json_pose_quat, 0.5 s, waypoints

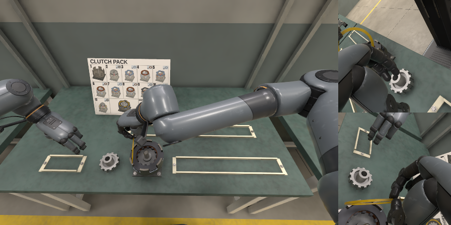R 411 95 202, 0 0 -100, 51 86 0, 0, tips 17 37 106, 24 50 110, 6 45 64, -14 42 57. L 423 331 149, 1 0 -100, 42 91 1, 51, tips 17 -13 123, 27 -81 125, 6 -81 124, -13 -40 67. Base. Camera 129 -5 630, 67 -5 -74, -7 -100 0
{"right": {"position": [0.411, 0.095, 0.202], "rotation": [0.002, -0.265, -0.964, -0.001], "gripper": 0.000, "thumb": [0.017, 0.037, 0.106], "index": [0.024, 0.050, 0.110], "middle": [0.006, 0.045, 0.064], "ring": [-0.014, 0.042, 0.057]}, "left": {"position": [0.423, 0.331, 0.149], "rotation": [0.004, 0.218, 0.976, 0.002], "gripper": 0.051, "thumb": [0.017, -0.013, 0.123], "index": [0.027, -0.081, 0.125], "middle": [0.006, -0.081, 0.124], "ring": [-0.013, -0.040, 0.067]}, "base": [0.000, 0.000, 0.000]}

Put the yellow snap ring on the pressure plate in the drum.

{"right": {"position": [0.411, 0.074, 0.181], "rotation": [0.002, -0.244, -0.970, -0.004], "thumb": [0.019, 0.043, 0.104], "index": [0.023, 0.040, 0.101], "middle": [0.006, 0.045, 0.065], "ring": [-0.013, 0.042, 0.057]}, "left": {"index": [0.027, -0.080, 0.124]}}
